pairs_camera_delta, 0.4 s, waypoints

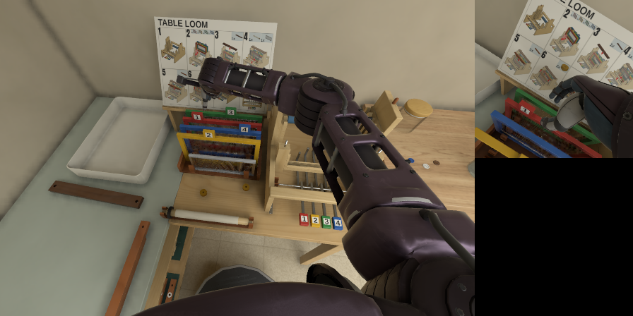R -105 -189 679, -26 52 81, 9 -82 56, 38, tips 12 14 104, 20 65 105, 5 65 105, -9 34 55, -19 34 49. Base. Head -10 56. Camera 1487, 0 -56 -83

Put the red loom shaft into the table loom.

position x=-1 y=+0 z=+0 rotation rx=+0.0 ry=+0.1 rz=+0.0 thumb thumb_x=+0 thumb_y=+0 thumb_z=+0 index index_x=+1 index_y=+0 index_z=+0 middle middle_x=-1 middle_y=+0 middle_z=+0 ring ring_x=+0 ring_y=+0 ring_z=-1 little little_x=+0 little_y=+0 little_z=+0 | base forward=+0 left=+0 turn_left=-2.8
